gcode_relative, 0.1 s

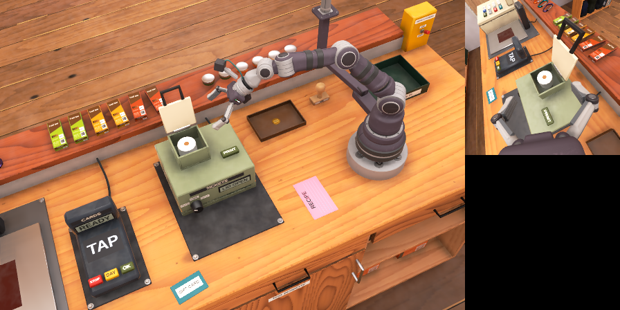R 437 -158 264, 74 -19 -64, -25 -97 0, 92. Camera 653 643 1158, -19 -58 -79, -91 40 -8

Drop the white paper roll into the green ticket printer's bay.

M2
